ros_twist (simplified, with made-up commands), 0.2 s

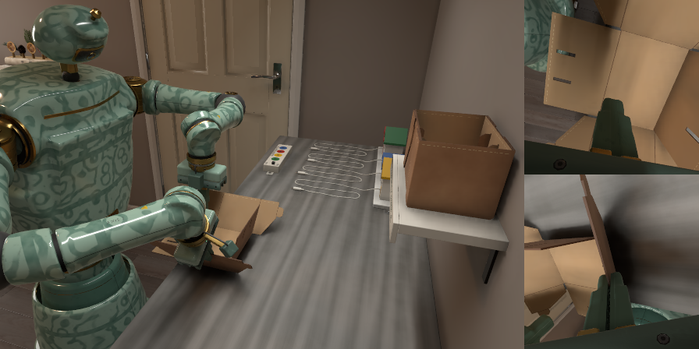R 528 -130 82, -7 53 -85, -1 -85 -53, 1. L 454 2 112, -4 0 -100, 100 2 -4, 0. Base. Camera 850 -725 606, -28 85 -44, 95 32 1

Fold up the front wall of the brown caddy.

right_twist: {linear: {x: 0.000, y: 0.000, z: 0.000}, angular: {x: 0.00, y: 0.00, z: 0.00}}
right_gripper: {position: 0.000}
left_twist: {linear: {x: -0.242, y: -0.002, z: -0.084}, angular: {x: 0.01, y: 0.14, z: 0.08}}
left_gripper: {position: 0.000}
cmd_vel: {linear: {x: 0.000, y: 0.000}, angular: {z: 0.00}}
